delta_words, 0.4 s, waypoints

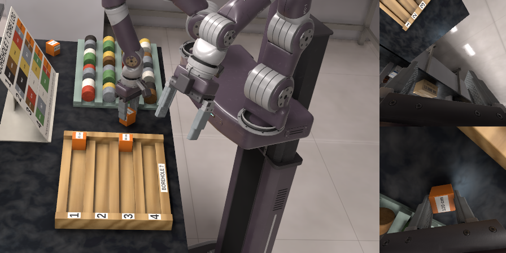R -60 1189 1696, -1 100 0, -64 0 -77, 42. L 72 786 1102, -28 92 -28, 70 0 -71, 94. Base. Camera 2080, 7 58 81, 99 -13 0

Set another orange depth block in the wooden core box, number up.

R left 4 up 63 near 17 ccw 7 close 9 L right 0 tipaway 0 B500500500
